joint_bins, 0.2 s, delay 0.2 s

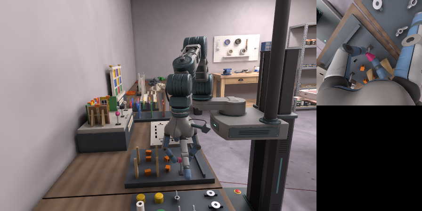R joints 5 -75 39 83 0 58 66, 379 413 62, 0 0 -100, 100 7 0, 28, tips 0 -24 158, 124 0 139, 0 23 158, -124 0 138. Torso joints 571. Base. Camera 421 988 402, 5 -97 -24, -100 -4 -5

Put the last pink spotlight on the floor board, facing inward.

128 128 128 128 128 128 128 10 128 127 128 128 128 128 128 129 127 128 128 128 128 128 128 128
